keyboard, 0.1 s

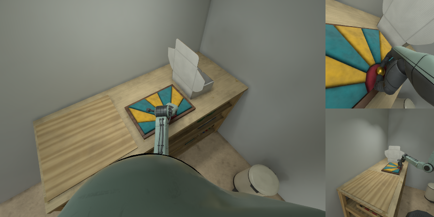R 39 837 525, 0 100 0, 46 0 89, 13, tips 19 34 129, 23 78 131, 8 53 77, -13 51 69. Base. Camera 872, 0 82 58, 100 0 0

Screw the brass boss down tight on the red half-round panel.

> e6 x13 thumb 0 2 -1 index 0 -2 -1
